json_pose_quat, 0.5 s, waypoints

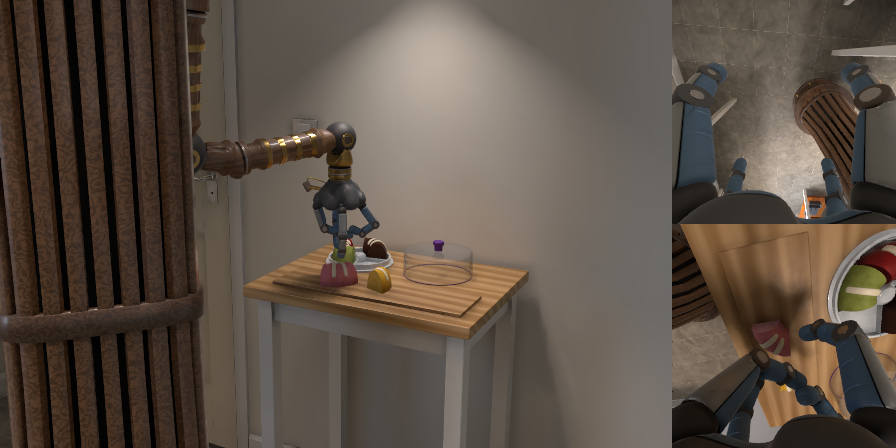R 234 -616 103, 2 0 -100, -25 -97 -1, 0, tips 0 27 140, 42 0 179, 0 35 125, -42 0 179. L 588 -20 269, 0 0 -100, 0 -100 0, 195, tips 0 110 179, 110 0 179, 0 -110 179, -110 0 179. Camera -1621 80 670, 91 -34 -25, -35 -94 0
{"right": {"position": [0.234, -0.616, 0.103], "rotation": [0.002, -0.992, 0.127, -0.008], "gripper": 0.000, "thumb": [0.000, 0.027, 0.140], "index": [0.042, 0.000, 0.179], "middle": [0.000, 0.035, 0.125], "ring": [-0.042, 0.000, 0.179]}, "left": {"position": [0.588, -0.020, 0.269], "rotation": [0.001, -1.000, 0.000, 0.001], "gripper": 0.195, "thumb": [0.000, 0.110, 0.179], "index": [0.110, 0.000, 0.179], "middle": [0.000, -0.110, 0.179], "ring": [-0.110, 0.000, 0.179]}}

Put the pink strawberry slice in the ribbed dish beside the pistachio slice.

{"right": {"position": [0.217, -0.607, 0.089], "rotation": [-0.001, -0.997, 0.072, 0.000], "thumb": [0.000, 0.035, 0.123], "index": [0.043, 0.000, 0.178], "middle": [0.000, 0.034, 0.132], "ring": [-0.042, 0.000, 0.180]}, "left": {"position": [0.587, -0.020, 0.269]}}
